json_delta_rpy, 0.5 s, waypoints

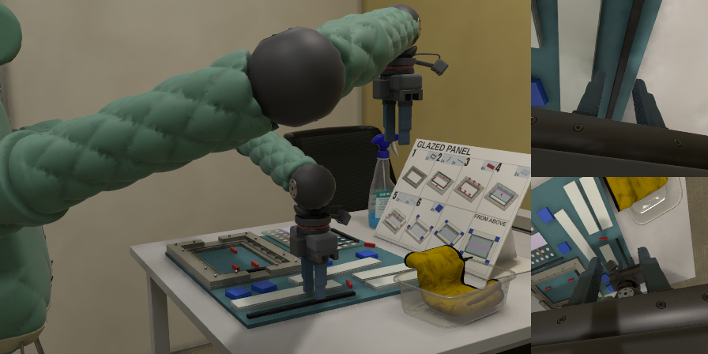R 844 -191 335, 0 0 -100, -3 -100 0, 46. L 673 -172 41, 0 0 -100, 13 -99 0, 36. Camera 234 -1225 476, 31 94 -18, 95 -32 -3

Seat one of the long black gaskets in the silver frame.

{"right": {"position": {"x": 0.4, "y": -0.4, "z": -1.0}, "rotation": {"roll": -0.1, "pitch": 0.0, "yaw": 0.0}}, "left": {"position": {"x": -4.2, "y": -0.1, "z": -2.7}, "rotation": {"roll": -0.1, "pitch": -0.1, "yaw": 0.9}}}
